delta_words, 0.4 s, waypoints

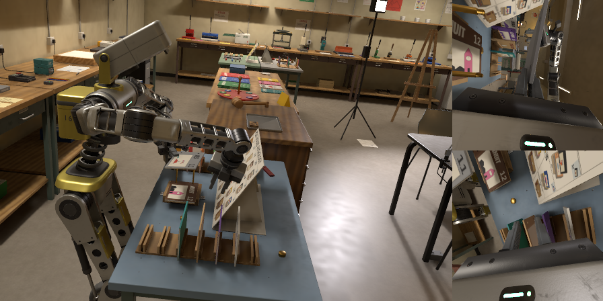R 27 553 1142, -23 91 35, 95 28 -11, 30. L -142 568 1415, 39 -6 -92, -12 -99 1, 5. Base. Camera 742, 3 35 94, 100 -10 0

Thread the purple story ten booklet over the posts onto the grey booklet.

R right 16 down 35 near 47 tipnear 10 ccw 6 tipright 16 L left 12 down 45 away 14 ccw 6 tipleft 6 close 5 B500500500
